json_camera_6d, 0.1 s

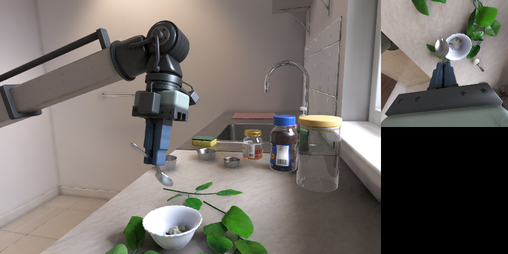R -66 58 500, -11 99 -7, 87 6 -48, 8. Camera 288, -4 -98 -17
{"arm": {"position": [-0.066, 0.058, 0.500], "rotation": [0.475, 0.116, 0.872, 0.873, 0.058, -0.483], "gripper": 0.008}}

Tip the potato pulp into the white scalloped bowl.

{"arm": {"position": [-0.072, 0.050, 0.549], "rotation": [0.436, 0.024, 0.899, 0.898, 0.047, -0.437], "gripper": 0.000}}
